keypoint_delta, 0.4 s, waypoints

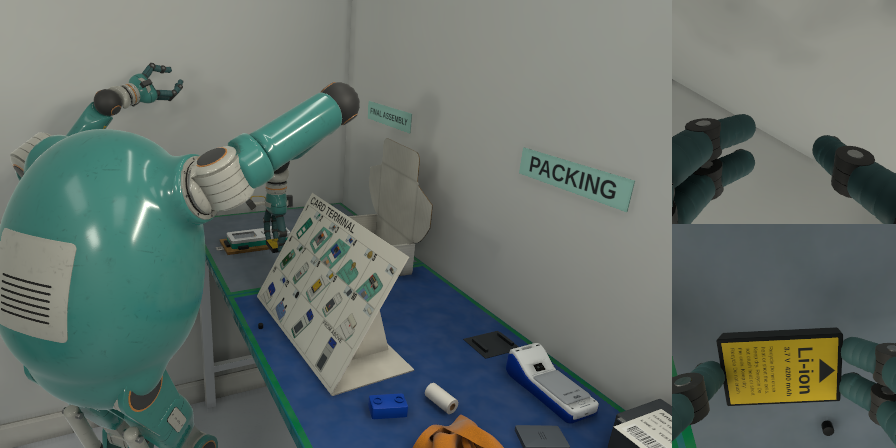R -148 578 1376, 0 100 1, -39 -1 92, 66, tips 0 -43 145, 12 40 146, -12 40 147. L -496 169 1665, 54 -23 81, -59 -79 17, 33, tips 0 26 146, 12 -24 147, -12 -25 147. Base. Camera 659, 1 35 94, 100 -4 0

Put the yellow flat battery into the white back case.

R464493544466501508540501492t500508499i500494499m500494499 L500500500502503499497496501t500500500i500500500m500500500 B500500500
